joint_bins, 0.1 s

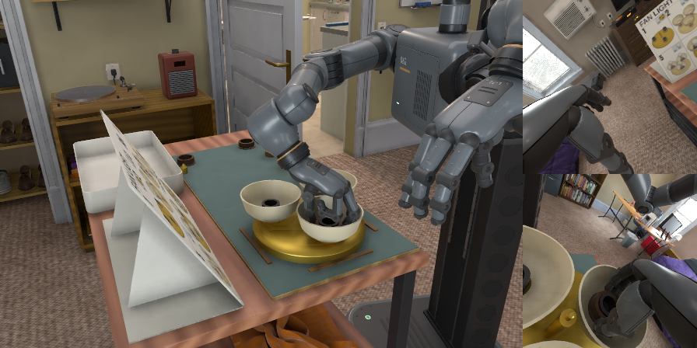R joints 93 -9 -66 46 120 -82 -78, 413 285 76, -5 3 -100, -84 55 5, 48, tips 17 12 124, 26 76 125, 6 76 125, -13 41 66. L joints -23 67 64 121 74 -101 21, 351 572 277, 0 0 -100, -94 -35 0, 96, tips 17 13 122, 29 -106 123, 6 -107 125, -18 -107 121. Torso joints 577. Camera 630 1012 518, -11 -90 -41, -99 13 -3

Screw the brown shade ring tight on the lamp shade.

125 138 124 146 127 141 145 119 128 128 128 127 127 128 128 131 128 128 128 128 128 128 128 128 128 128 128 255 128 128 128 128 128 128 128 128 128 128 128 128 128
